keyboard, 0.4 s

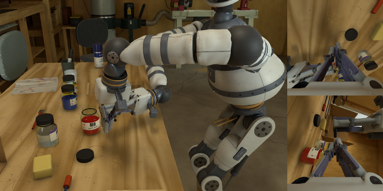R -107 364 710, -76 -3 -64, 19 -96 -18, 4. L -103 369 638, -19 96 21, -91 -9 -40, 2. Camera 1209, 0 40 92, 100 0 0

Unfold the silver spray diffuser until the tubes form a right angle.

R> x4 L> a26 r5 s5 k3 e16 j3 x2
